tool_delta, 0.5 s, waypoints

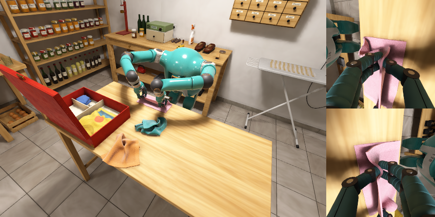R -114 656 951, 23 88 42, 42 -48 77, 0, tips 0 -7 146, 12 4 146, -12 4 147. L 37 663 871, 22 88 42, -42 48 -77, 0, tips 0 7 146, 12 -3 148, -12 -4 147. Base. Camera 714, 3 63 78, 100 -5 0

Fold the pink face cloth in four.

R502483504495500500501t500528483i500481490m500477487 L503516502505500500500t500472483i500524486m500521488 B500500500
